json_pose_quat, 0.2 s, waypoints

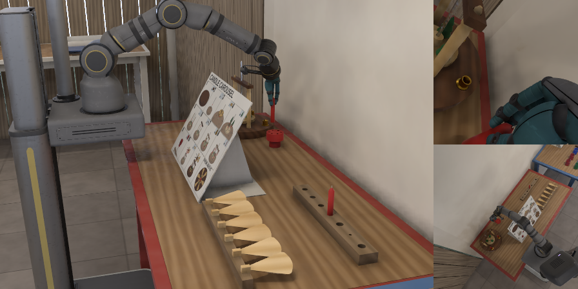R 626 12 151, 1 -1 -100, 63 78 0, 6, tips 13 29 105, 20 47 106, 6 49 105. Base. Camera 47 -1565 594, 22 92 -34, 97 -24 -2
{"arm": {"position": [0.626, 0.012, 0.151], "rotation": [0.008, 0.332, 0.943, -0.004], "gripper": 0.006, "thumb": [0.013, 0.029, 0.105], "index": [0.020, 0.047, 0.106], "middle": [0.006, 0.049, 0.105]}, "base": [0.000, 0.000, 0.000]}

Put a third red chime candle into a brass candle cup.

{"arm": {"position": [0.640, 0.113, 0.135], "rotation": [0.013, 0.257, 0.966, -0.003], "gripper": 0.000, "thumb": [0.014, 0.039, 0.102], "index": [0.019, 0.043, 0.104], "middle": [0.005, 0.044, 0.103]}, "base": [0.000, 0.001, 0.000]}
